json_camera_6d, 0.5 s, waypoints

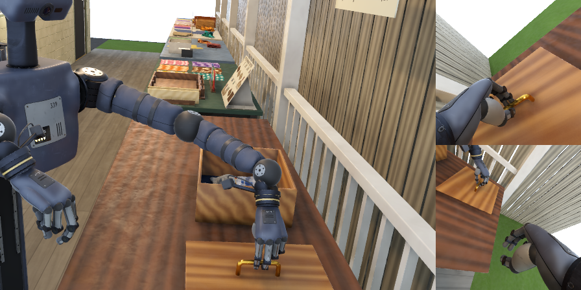R -313 171 869, -8 94 33, 97 15 -19, 16, tips 15 31 124, 23 62 126, 6 62 125, -10 40 66, -21 39 60. L 103 289 1111, -8 94 33, -7 -34 94, 5, tips 15 -37 123, 24 -57 125, 6 -57 125, -10 -40 65, -21 -39 58. Base. Camera 686, 8 -94 -33
{"right": {"position": [-0.313, 0.171, 0.869], "rotation": [0.231, -0.306, 0.923, 0.970, 0.149, -0.194], "gripper": 0.016, "thumb": [0.015, 0.031, 0.124], "index": [0.023, 0.062, 0.126], "middle": [0.006, 0.062, 0.125], "ring": [-0.010, 0.040, 0.066], "little": [-0.021, 0.039, 0.060]}, "left": {"position": [0.103, 0.289, 1.111], "rotation": [-0.995, -0.050, -0.090, -0.068, -0.337, 0.939], "gripper": 0.005, "thumb": [0.015, -0.037, 0.123], "index": [0.024, -0.057, 0.125], "middle": [0.006, -0.057, 0.125], "ring": [-0.010, -0.040, 0.065], "little": [-0.021, -0.039, 0.058]}, "base": [0.000, 0.000, 0.000]}

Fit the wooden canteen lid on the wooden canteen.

{"right": {"position": [-0.313, 0.171, 0.869], "rotation": [0.231, -0.306, 0.924, 0.970, 0.149, -0.194], "gripper": 0.016, "thumb": [0.015, 0.031, 0.124], "index": [0.023, 0.062, 0.126], "middle": [0.006, 0.062, 0.125], "ring": [-0.010, 0.040, 0.066], "little": [-0.021, 0.040, 0.059]}, "left": {"position": [0.103, 0.287, 1.111], "rotation": [-0.995, -0.049, -0.090, -0.069, -0.336, 0.939], "gripper": 0.000, "thumb": [0.021, -0.074, 0.104], "index": [0.020, -0.035, 0.115], "middle": [0.005, -0.036, 0.115], "ring": [-0.010, -0.040, 0.059], "little": [-0.021, -0.039, 0.054]}, "base": [0.000, 0.000, 0.000]}
